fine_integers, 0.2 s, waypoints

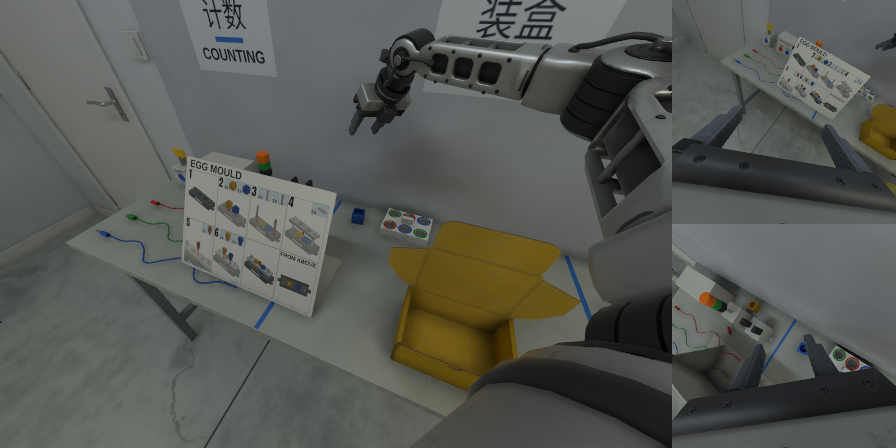R 627 -393 322, 58 3 -81, -9 -99 -10, 54. L 284 336 436, 72 -38 -58, -45 -89 2, 110. Base. Head -28 42. Camera 114 -39 554, 66 -35 -67, -47 -88 0
62694,-39323,32168,-29211,1856,-9281,5441,28426,33584,43558,25345,-5882,13010,11000,0,0,0,-4894,7315

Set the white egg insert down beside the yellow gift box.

60774,-41780,28081,-29697,4283,-9264,5440,28407,33570,43573,25346,-5884,13013,11000,-15,3,0,-4886,7314
